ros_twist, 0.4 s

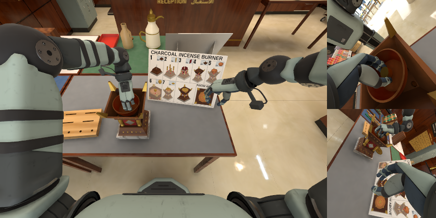R 428 -194 269, -1 -1 -100, 50 86 -1, 26, tips 13 20 104, 20 58 105, 6 58 105, -8 34 55. L 464 156 195, 1 0 -100, 97 22 1, 24, tips 13 -19 105, 20 -56 105, 5 -54 105, -9 -34 48. Base. Head 0 55. Camera 127 -2 657, 57 0 -82, 0 -100 0

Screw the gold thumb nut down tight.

right_twist: {linear: {x: 0.001, y: 0.003, z: 0.000}, angular: {x: 0.00, y: 0.00, z: 0.00}}
right_gripper: {position: 0.026}
right_thumb: {thumb_x: 0.000, thumb_y: 0.000, thumb_z: 0.000}
right_index: {index_x: 0.000, index_y: 0.000, index_z: 0.000}
right_middle: {middle_x: 0.000, middle_y: 0.000, middle_z: 0.000}
right_ring: {ring_x: 0.000, ring_y: 0.000, ring_z: 0.000}
left_twist: {linear: {x: 0.003, y: 0.000, z: 0.001}, angular: {x: -0.01, y: 0.00, z: 1.86}}
left_gripper: {position: 0.034}
left_thumb: {thumb_x: 0.001, thumb_y: 0.020, thumb_z: -0.002}
left_index: {index_x: 0.000, index_y: -0.016, index_z: 0.000}
left_middle: {middle_x: 0.000, middle_y: -0.021, middle_z: 0.000}
left_ring: {ring_x: 0.000, ring_y: 0.001, ring_z: 0.006}
cmd_vel: {linear: {x: 0.000, y: 0.000}, angular: {z: 0.000}}
head: {pan: 0.00, tilt: 0.00}
